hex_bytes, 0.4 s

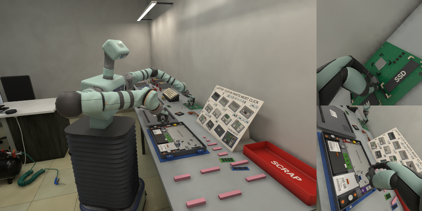R 10 372 765, 0 100 0, 71 0 70, 0, tips 28 66 80, 24 92 102, 5 34 53. L 294 518 1528, 0 100 1, -97 0 -26, 5, tips 13 -26 104, 13 -50 105, 5 -37 57. Base. Camera 534, -1 32 95, 100 3 0

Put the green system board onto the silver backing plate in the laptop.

8058037FE800800800FFF8008008008008008008008008009779AE5778037FF857FFF8008008008008008008017FE7E1800800800
